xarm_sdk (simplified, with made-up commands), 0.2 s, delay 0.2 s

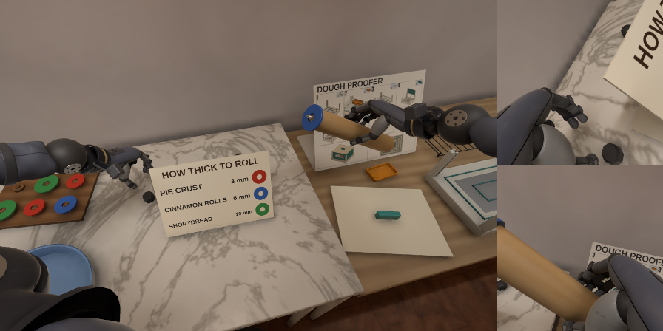R 649 -80 239, -1 53 -85, 88 41 25, 41, tips 15 18 124, 22 74 125, 4 74 125, -13 75 121, -27 73 109. L 428 456 99, 2 -3 -100, -100 8 -2, 43, tips 15 -18 124, 24 -76 126, 7 -76 126, -10 -40 66, -21 -39 60. Base. Camera 124 25 659, 61 20 -77, 31 -95 0
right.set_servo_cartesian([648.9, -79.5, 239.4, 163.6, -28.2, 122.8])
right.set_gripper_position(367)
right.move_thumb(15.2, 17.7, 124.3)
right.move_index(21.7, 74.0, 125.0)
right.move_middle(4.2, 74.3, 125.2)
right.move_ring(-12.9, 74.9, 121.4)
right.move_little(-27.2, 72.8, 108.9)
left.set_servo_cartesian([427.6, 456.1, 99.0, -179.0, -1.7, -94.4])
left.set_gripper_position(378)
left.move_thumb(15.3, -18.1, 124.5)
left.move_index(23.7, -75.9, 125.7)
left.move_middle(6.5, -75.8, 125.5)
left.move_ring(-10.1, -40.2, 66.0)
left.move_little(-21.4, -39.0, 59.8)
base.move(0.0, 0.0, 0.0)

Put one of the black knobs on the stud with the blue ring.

right.set_servo_cartesian([648.6, -80.1, 240.7, 163.6, -28.2, 122.8])
right.set_gripper_position(235)
right.move_thumb(17.4, 60.6, 108.2)
right.move_index(21.1, 52.3, 119.0)
right.move_middle(4.7, 61.4, 121.2)
right.move_ring(-12.5, 68.5, 120.1)
right.move_little(-26.7, 70.2, 109.4)
left.set_servo_cartesian([422.4, 452.8, 78.3, -179.9, 0.0, -94.3])
left.set_gripper_position(380)
left.move_thumb(15.4, -17.8, 124.5)
left.move_index(23.9, -75.7, 126.2)
left.move_middle(6.5, -76.6, 125.4)
left.move_ring(-10.2, -40.1, 66.7)
left.move_little(-20.6, -38.6, 59.8)
